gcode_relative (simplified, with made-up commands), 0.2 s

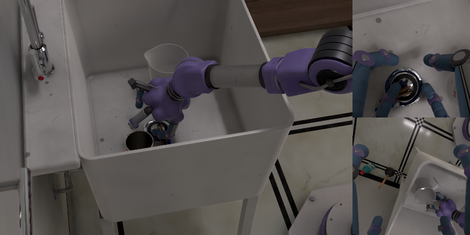R 709 -203 393, 0 0 -100, -20 98 0, 195, tips 0 -110 179, 109 0 179, 0 109 179, -109 0 179. L 753 151 40, 48 -2 -88, 77 -47 44, 70, tips 0 45 179, 45 0 179, 0 -45 179, -45 0 179. Camera 329 986 1233, 23 -57 -79, -92 -38 1

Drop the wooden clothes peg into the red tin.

T2 G91 G1 X-3.1 Y-3.0 Z-0.4 A-0.3 B0.6 C0.3 S70.1
